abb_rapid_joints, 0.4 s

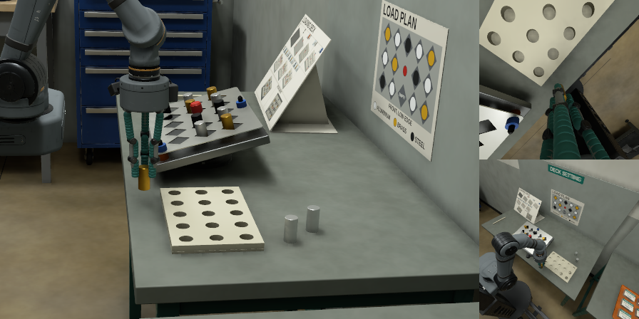R joints 85 -76 11 131 -12 44 -13, 330 -201 892, 0 0 -100, -13 -99 0, 25. Torso joints 696. Base. Camera 224 -1792 1483, 18 93 -33, 98 -18 5
MoveAbsJ [85.1,-75.7,10.6,131.3,-11.8,44.0,-13.4], vmax, fine, tool0;
g_MoveTo 24.9;
Set_torso [696.2];
Set_base [0.0,0.0,0.0];

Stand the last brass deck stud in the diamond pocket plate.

MoveAbsJ [77.6,-80.4,-4.5,127.2,-16.8,59.5,-5.5], vmax, fine, tool0;
g_MoveTo 14.5;
